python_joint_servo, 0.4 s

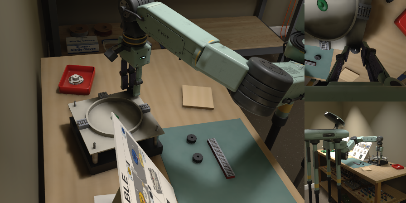R joints -41 111 81 102 67 94 -84, 690 -116 107, 0 0 -100, 34 -94 0, 33. Torso joints 579. Base. Camera 880 662 703, -24 -74 -63, -96 25 7
arm.servo_j([-0.707, 1.937, 1.406, 1.775, 1.178, 1.647, -1.464])
arm.gripper.move(0.033)
torso.move(0.579)
base.move(0.000, 0.000, 0.000)

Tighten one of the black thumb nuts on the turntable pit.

arm.servo_j([-0.707, 1.954, 1.421, 1.773, 1.165, 1.629, -2.353])
